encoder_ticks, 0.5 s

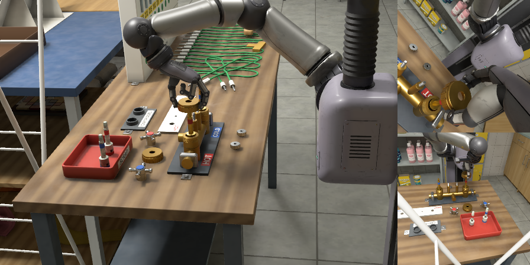R joints 131 20 55 74 -23 -115 -136, 426 -72 957, 0 0 -100, -100 -2 0, 47, tips 13 10 104, 20 70 106, 5 69 105, -8 36 47. Torso joints 594. Base. Camera 168 1147 1495, 17 -88 -44, -99 -16 -6
3540,2271,2675,2885,1784,745,500,47,13,10,104,20,70,106,5,69,105,-8,36,47,594,0,0,2048

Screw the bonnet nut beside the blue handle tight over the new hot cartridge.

3513,2284,2660,2931,1760,804,493,32,15,27,102,20,62,105,5,61,103,-8,36,47,595,0,0,2048
